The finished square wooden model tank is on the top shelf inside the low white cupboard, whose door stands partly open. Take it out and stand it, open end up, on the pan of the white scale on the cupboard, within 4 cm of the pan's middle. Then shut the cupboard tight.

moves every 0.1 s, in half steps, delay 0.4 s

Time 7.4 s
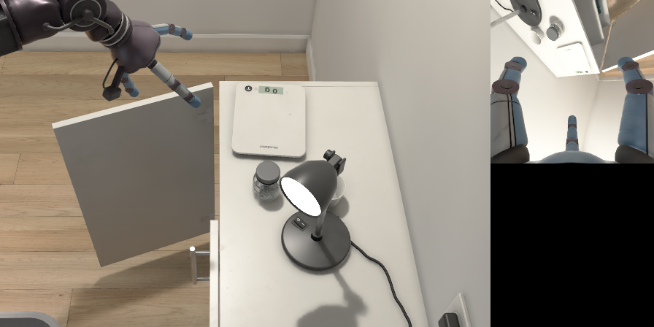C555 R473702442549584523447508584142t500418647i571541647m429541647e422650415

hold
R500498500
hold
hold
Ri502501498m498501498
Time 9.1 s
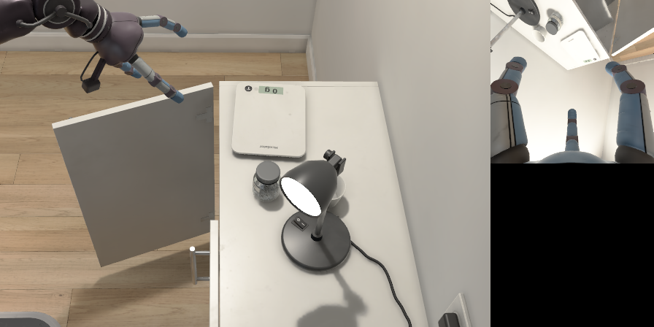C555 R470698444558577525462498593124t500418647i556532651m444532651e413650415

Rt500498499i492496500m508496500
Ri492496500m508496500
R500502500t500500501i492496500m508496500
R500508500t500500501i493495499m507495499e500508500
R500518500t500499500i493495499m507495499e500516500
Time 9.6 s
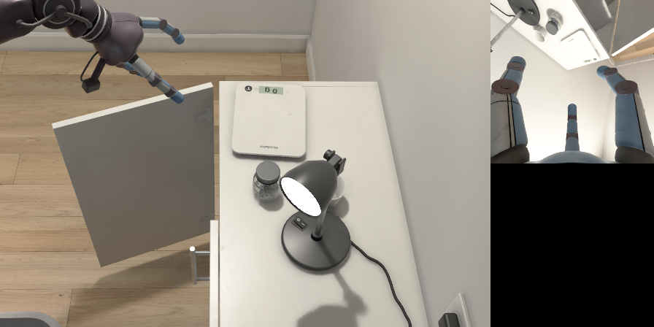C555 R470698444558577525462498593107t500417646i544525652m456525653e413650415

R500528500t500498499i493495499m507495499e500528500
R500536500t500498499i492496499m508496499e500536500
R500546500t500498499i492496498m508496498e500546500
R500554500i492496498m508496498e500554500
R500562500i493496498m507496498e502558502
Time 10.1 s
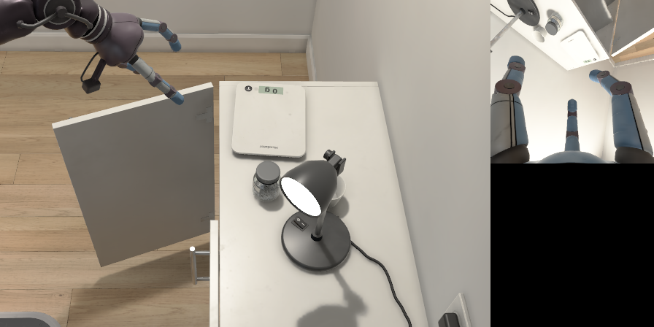C555 R470699444558578525462498593093t500415647i534520652m466520652e414651415

R500570500i493496498m507496498e504562502
R500578500t500499500i493496498m507496498e508562504
R500576500i494496498m506496498e508564504
R500576500i495497498m505497498e506564502
R500570500t500501500e502564502
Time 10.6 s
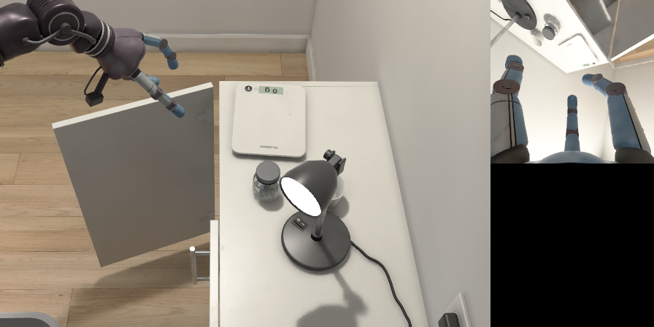C555 R470708444558578525462498593076t500413645i522513650m478513650e414660415

R500572500t500500499e502564502
R500570500t500501500e500564502
R500570500t500499500e500564502
R500570500e500564502
R500570500e500564502
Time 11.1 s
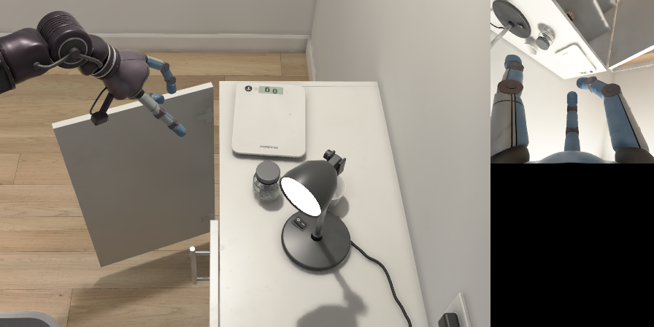C555 R470721444556579524462498593064t500412645i514508647m486508647e414672415

R500572500t500501500e502564502
R500572500t500499499e502564502
R500572500t500500499e502564502
R500572500e502564502
R500570500t500501500e500564502
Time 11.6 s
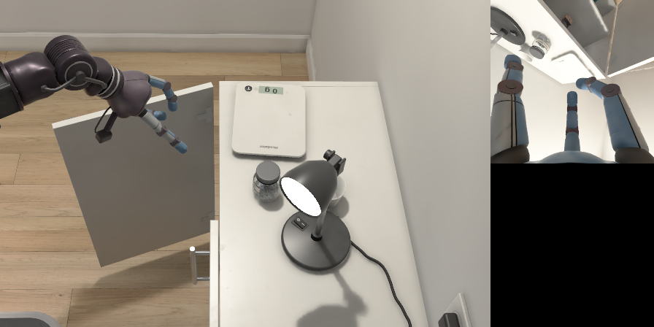C555 R470732444557579524462498593064t500411645i514508647m486508647e414685415

R500570500e500564502
R500572500e502564502
R500572502t500500501e502564502
R500572502e502564502
R500572500e502564502
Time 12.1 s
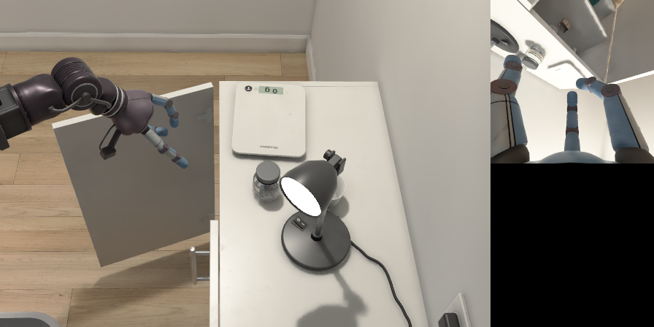C555 R470746444556579524462498593063t500412644i514508647m486508647e414697415

R500572500e502564500
R500572500e500564500
R500570500t500500499e500564500
R500572500e500564500
R500570500e500564500
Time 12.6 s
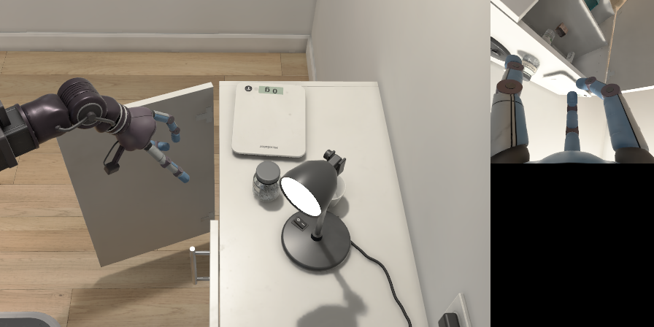C555 R470757444556579524462498593063t500412645i514508647m486508647e414710415

R500570500e500564500
R500572500e502564500
R500570500e500564500
R500570500t500500501e500564500
R500570500e500564500
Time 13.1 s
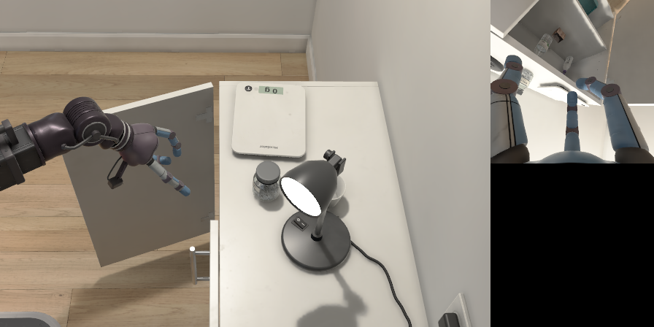C555 R470771444556579524462498593063t500412645i514508647m486508647e414722415

R500570500e500564500
R500570500e500564500
R500564500e498564500
R500558500t500500499e494562498
R500548500e494552498
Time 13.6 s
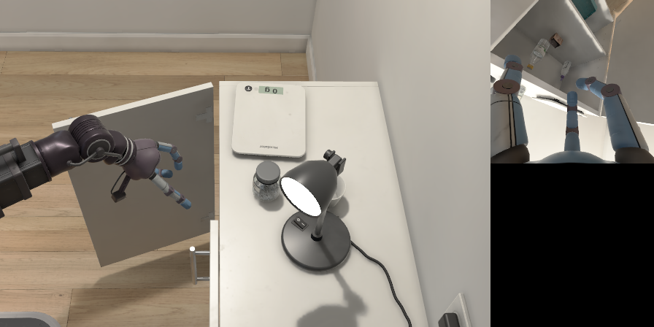C555 R470783444557579525462498593064t500412645i514508647m486508647e414735415

R500536500e496538500
R500524500e498524500
R500514500e500514500
hold
Rt500500501
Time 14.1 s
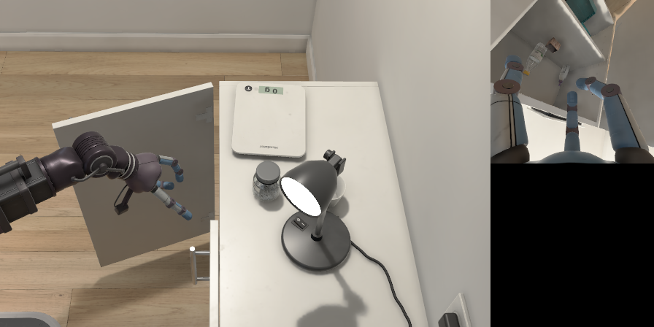C555 R470795444558578525462498593063t500413645i514508647m486508647e414747415

hold
hold
hold
R500506500
R500516500t500500499e500514500
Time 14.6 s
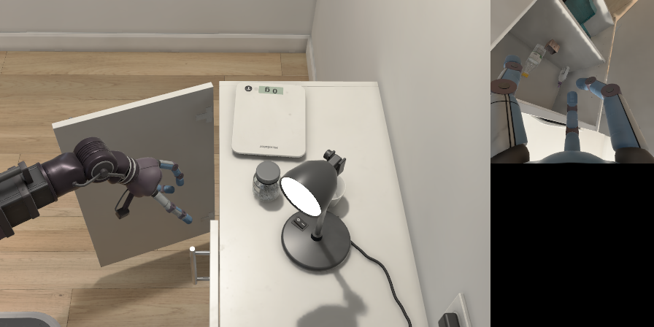C555 R470798444558578525462498593063t500412644i514508647m486508647e414750415

R500528500e500528500
R500540500e500540500
R500552500e500550500
R500562500e502558502
R500574500t500500501e506562504
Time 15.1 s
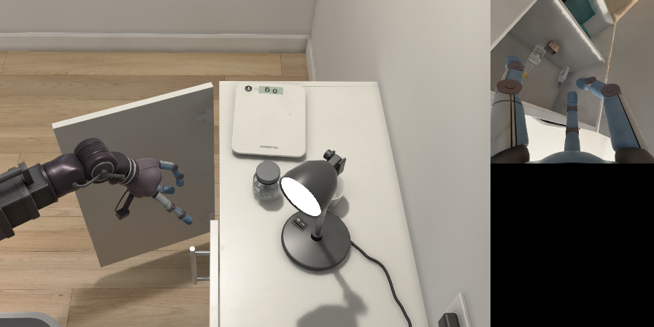C555 R470799444558578525462498593063t500412645i514508647m486508647e414751415

R500576500e506564504
R500576500e506564504
R500572500t500501500e502564502
R500570500e500564500
R500572500e502564502
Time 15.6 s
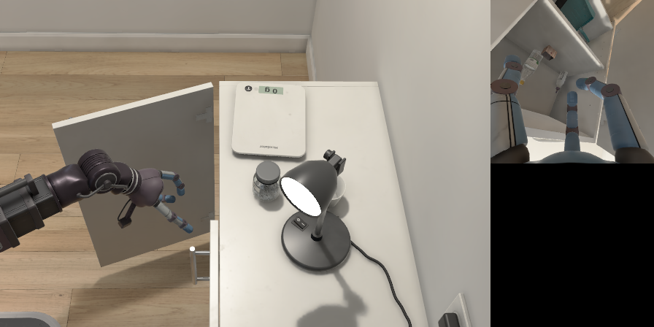C555 R470810444557578525462498593064t500412645i514508647m486508647e414760415

R500572500e502564502
R500572500t500499500e502564502
R500572500e502564502
R500572500e500564502
R500572500e500564500
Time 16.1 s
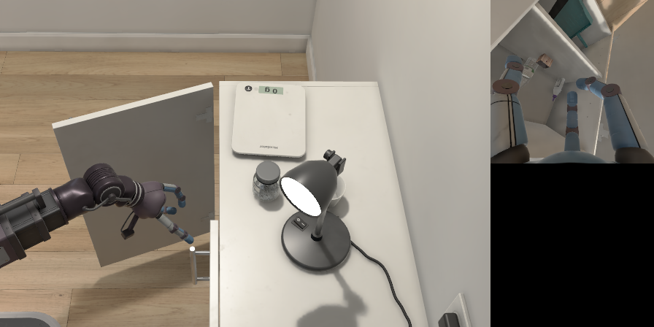C555 R470822444557579524462498593063t500413645i514508647m486508647e414773415

R500570500e500564500
R500572500e500564502
R500570500e500564500
R500572500e500564502
R500570500e500564500
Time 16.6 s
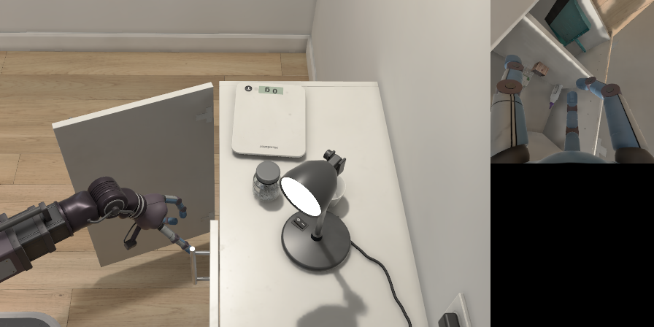C555 R470835444556579524462498593064t500412645i514508647m486508647e414785415

R500572500e500564502
R500570500e500564500
R500572500e500564502
R500568500e500564500
R500562500e496564500
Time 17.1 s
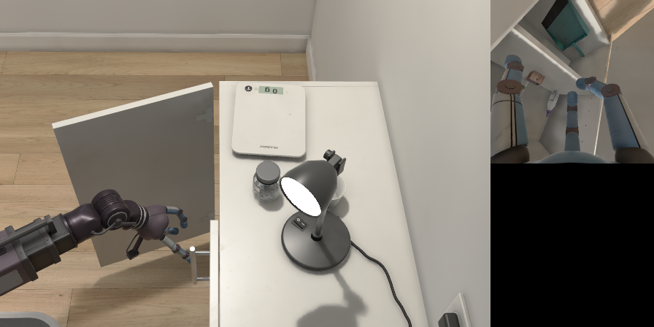C555 R470847444557579524462498593064t500412645i514508647m486508647e414798415

R500552500e494558498
R498540500e494544498
R498524500
hold
hold
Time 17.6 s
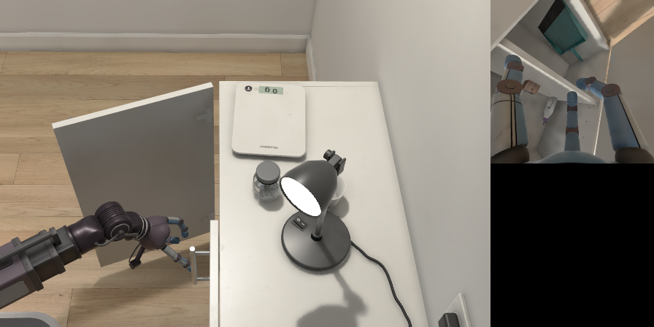C555 R470860444557578525462498593064t500412645i514508647m486508647e414810415

hold
R520498505500504498500
R542494512502508496500
R569488519502512492500
R591484524505514488500
R611478529505518484500
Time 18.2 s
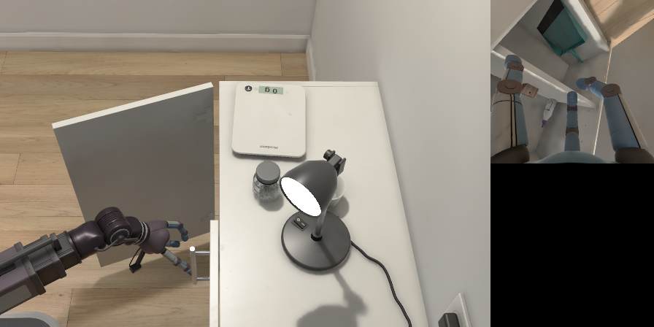C555 R470864444558578525462498593064t500412645i514508647m486508647e413816415

R627472532507522480500
R637464532507524476500
R639458534507524472500
R641456534507524472500
R639458534505524474500
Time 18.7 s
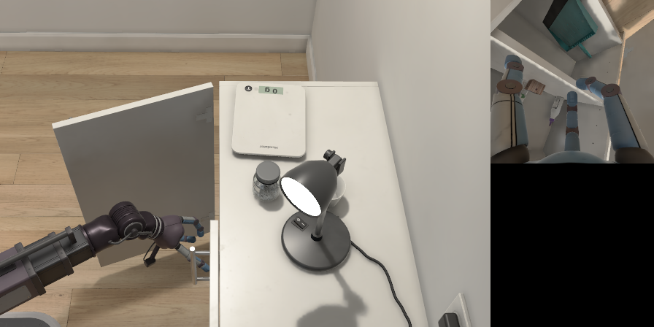C555 R483861447563574522469498595064t500412645i514508647m486508647e422816420

R639468534503524480500
R633478534501524486500
R621492530500522494500
R605502525500518500500
R583508520500514504500
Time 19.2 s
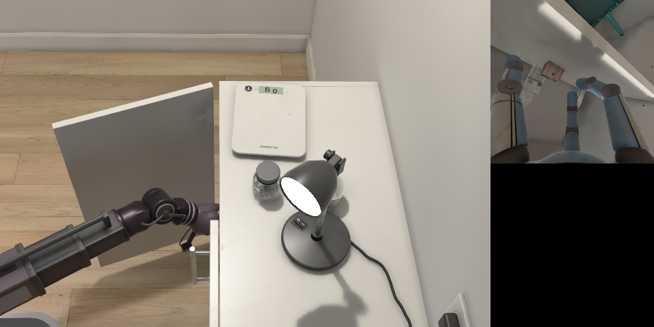C555 R510854453577562514484498599064t500412645i513508647m486508647e441816431

R561510515500510506500
R538508510
hold
hold
hold
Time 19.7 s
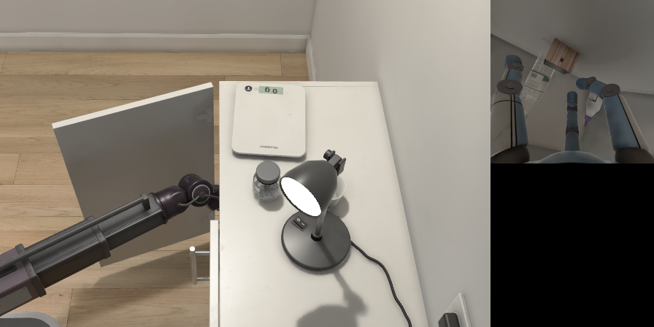C555 R531852458581558504497498600064t500412645i513508647m486508647e461816443

hold
R508510500500502506500
R518520499499502512500
R530534497499502520500
R536540496499502526500
R536540496501502526500
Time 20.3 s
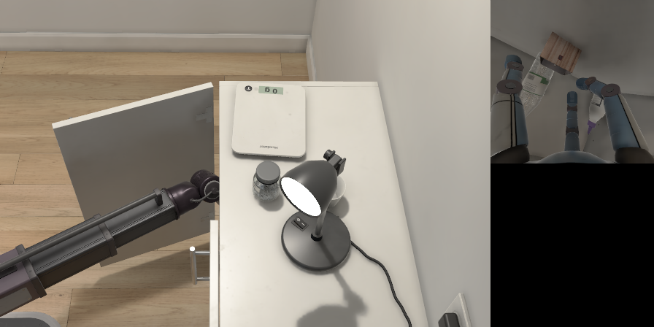C555 R537853459580560501500499600064t500412645i513508647m486508647e467816445

R530536493501502526500
R522530493501500522500
R514524495499500516500
R508514496500500510500
R504508498
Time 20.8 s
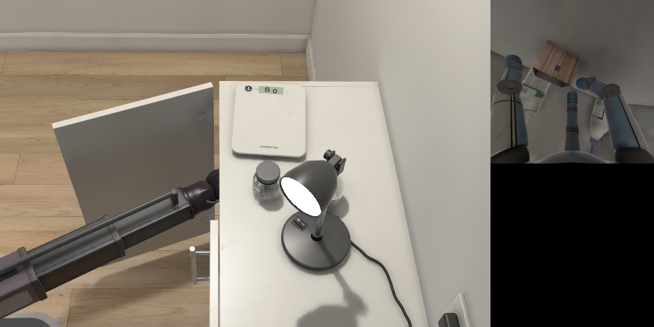C555 R542859458571571500502499600064t500412645i513508647m486508647e476816446

hold
hold
hold
Rt500498498
Rt500510504
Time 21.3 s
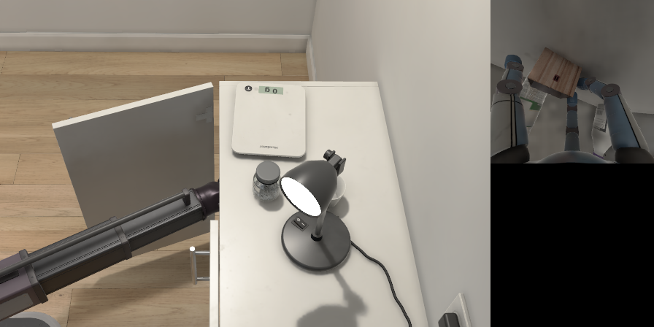C555 R545863457564577500502499600064t500412645i513508647m486508647e483816445

Rt500512505
Rt500512505
Rt500513504
Rt500513504
Rt500513503
Rt500513502
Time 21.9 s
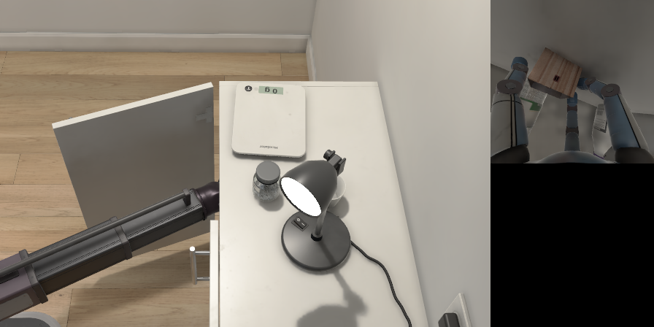C555 R545863457564577500502499600057t500421649i513508647m486508647e483816445

Rt500513502
Rt500514501i500498500
Rt500514501i500496500m500498500
Rt500515501i500493500m501495500
Rt500515500i499493499m501493499
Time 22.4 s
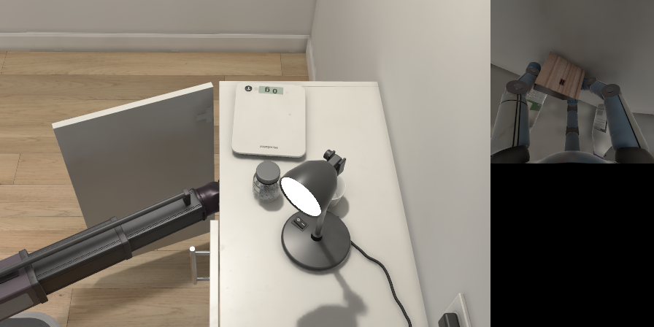C555 R545863457564577500502499600046t500438653i513509647m487508647e483816445

Ri497492497m502492498
R500498500
R496490500500500494500
R488480499501500486500
R470466501501496476500
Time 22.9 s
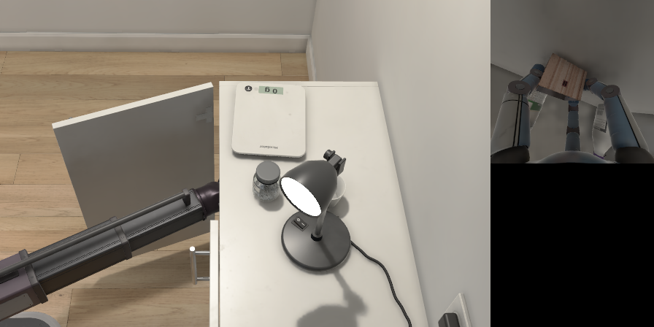C555 R545863457564577500502499600045t500443654i513511648m486511648e483816445

R450456502501494470500
R418452502501488468500
R390456505501484470500
R366464506501480476500
R356474505501478484500
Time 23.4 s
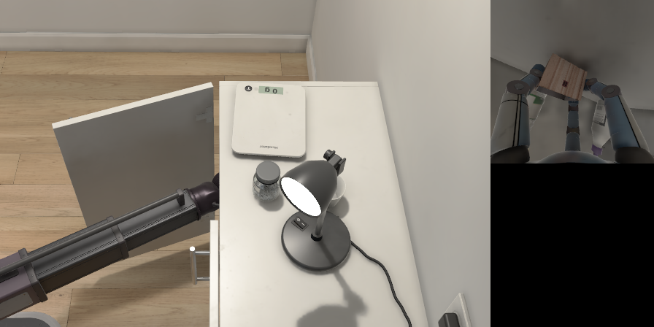C555 R543860457569572500501498600044t500443653i513511647m486510648e480816445

R352484505500478490500
R352494503500478496500
R354504503500478502500
R354512503500480506500
R358514504498480508500
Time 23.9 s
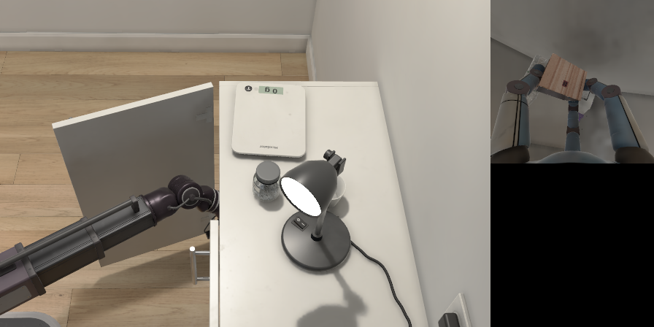C555 R521852459580559509490498599044t500443653i513511647m486510648e454816440

R364514506498482508500
R378510504498482506500
R396508505500484504500
R418506502500488502500
R438504503500490502500
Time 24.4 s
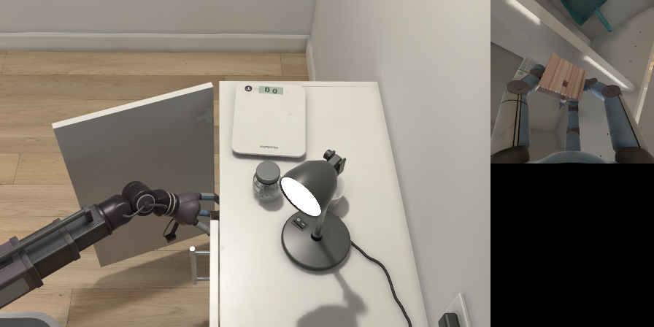C555 R493853460577561520476499597044t500443653i513511647m486510648e428816433

R462504500
hold
R492500500
hold
hold
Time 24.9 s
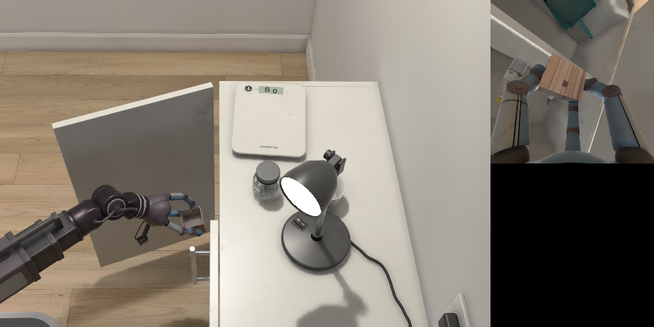C555 R475855461574562526468498595044t500443653i513511647m486510648e411816429

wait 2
R500496500
R500490500e502488502
R500480500e502478502
R500470500e502470502
R500462500e502460502
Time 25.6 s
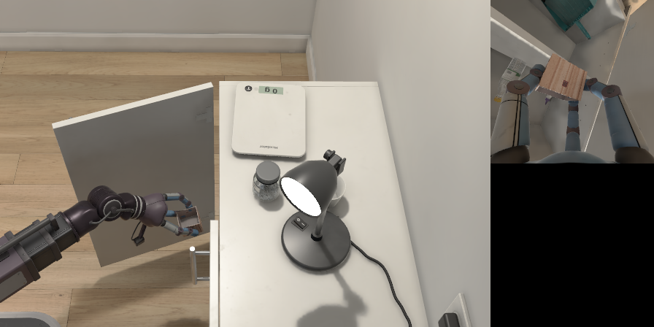C555 R473855461573563527467499594044t500443653i513511647m486510648e409816428

R500452500e500452500
R500444500e500446500
R500434500e498440500
R500426500e496438498
R500424500e494436498
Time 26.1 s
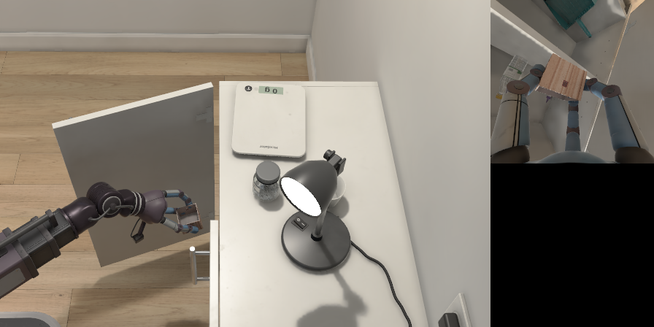C555 R473850461573563527467499594044t500443653i513511647m486510648e409812428

R500424500e496436500
R500430500e498436500
R500430500e500436500
R500432500e500436500
R500432500e500436500
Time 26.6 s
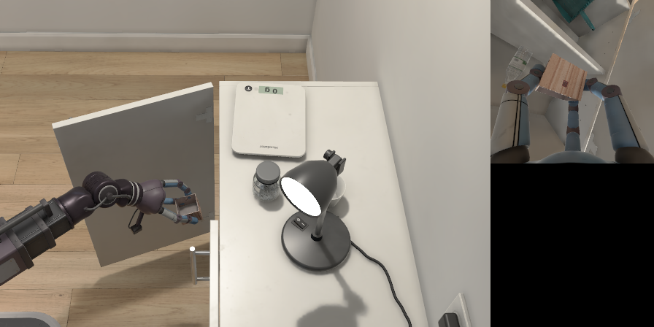C555 R473838461574562527467498594044t500443653i513511647m486510648e409801428

R500432500e500436500
R500430500e500436500
R500430500e500436500
R500430500e500436500
R500430500e500436500
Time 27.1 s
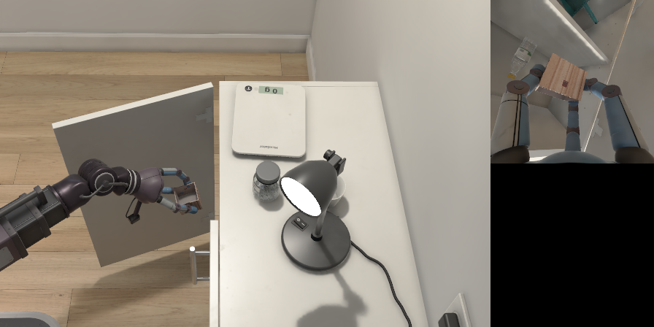C555 R473825461574562527467498594044t500443653i513511647m486510648e409789428

R500430500e498436500
R500428500e498436500
R500428500e498436500
R500432500e500436500
R500432500e500436500
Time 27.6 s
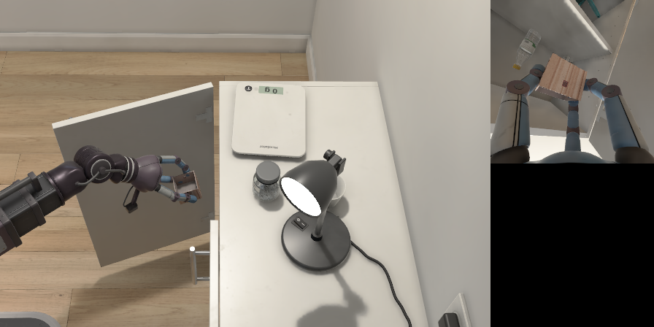C555 R473813461574562527467498594044t500443653i513511647m486510648e409776428

R500432500e500436500
R500432500e500436500
R500428500e498436500
R500430500e500436500
R500428500e498436500
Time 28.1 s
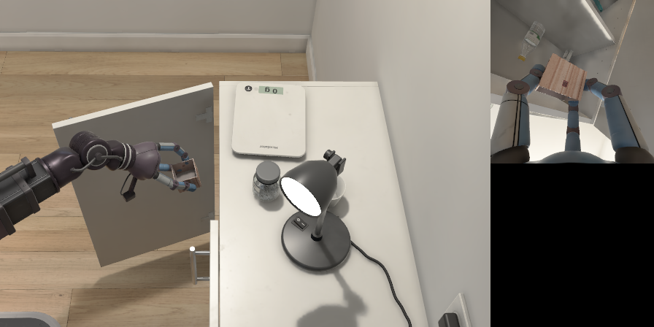C555 R473800461574562527467498594044t500443653i513511647m486510648e408764428

R500432500e500436500
R500430500e500436500
R500430500e500436500
R500430500e500436500
R500430500e500436500
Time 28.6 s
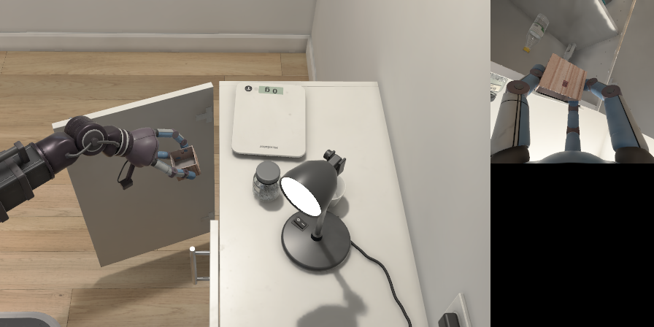C555 R473788461574561527467498594044t500443653i513511647m486510648e408751428

R500430500e500436502
R500432500e500436502
R500436500e502436502
R500444500e506438504
R500454500e504448502
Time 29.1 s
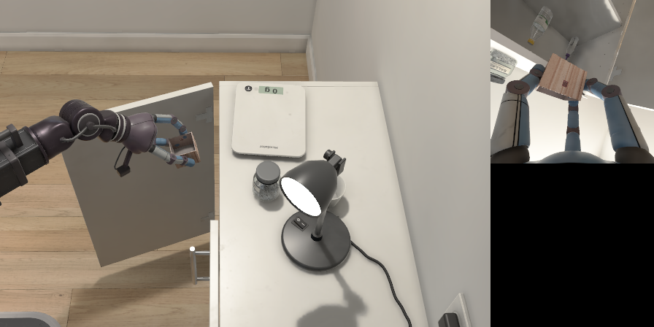C555 R473775461574562527467498594044t500443653i513511647m486510648e408739428

R500464500e504460502
R500476502e502474502
hold
hold
R500498500
